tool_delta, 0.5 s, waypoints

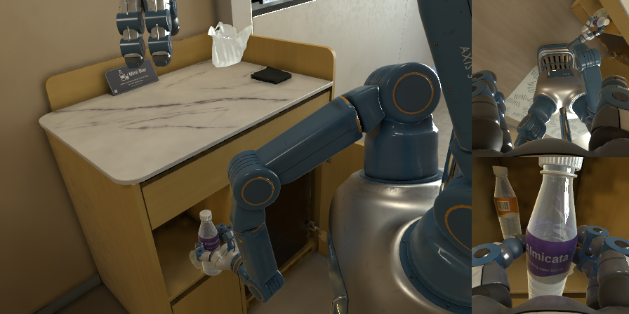R -130 746 802, -66 0 75, 75 0 66, 49, tips 0 -36 115, 15 36 117, -16 36 117. L -102 98 478, 0 100 0, 3 0 100, 115, tips 0 72 116, 15 -71 117, -15 -71 117. Camera 1247, -4 51 86, 100 8 0

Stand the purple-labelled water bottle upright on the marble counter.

R580474456479501500486t500510497i500492498m503491498 L500500500500500500500
